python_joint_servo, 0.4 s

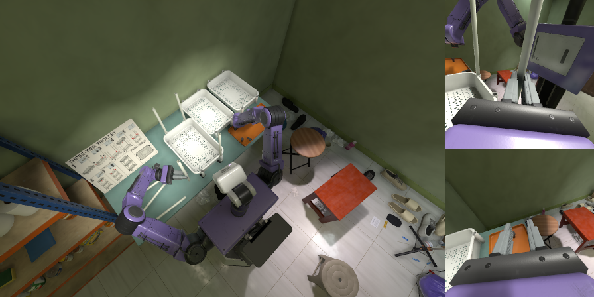R joints 151 24 -12 115 -67 -95 -5, 389 -573 181, -19 -92 -34, -98 20 0, 31. L joints 126 23 26 95 75 -119 88, 384 67 229, -70 -71 0, -71 70 0, 13. Torso joints 666. Base. Camera -21 129 1259, 34 -28 -90, -67 -74 -2
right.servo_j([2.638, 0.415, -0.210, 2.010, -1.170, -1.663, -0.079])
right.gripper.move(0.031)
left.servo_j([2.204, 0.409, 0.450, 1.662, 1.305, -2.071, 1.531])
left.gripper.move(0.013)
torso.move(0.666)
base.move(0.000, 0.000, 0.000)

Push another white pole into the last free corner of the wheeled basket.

right.servo_j([2.637, 0.415, -0.209, 2.010, -1.170, -1.663, -0.078])
left.servo_j([2.155, 0.260, 0.523, 1.618, 1.353, -1.946, 1.462])
left.gripper.move(0.000)
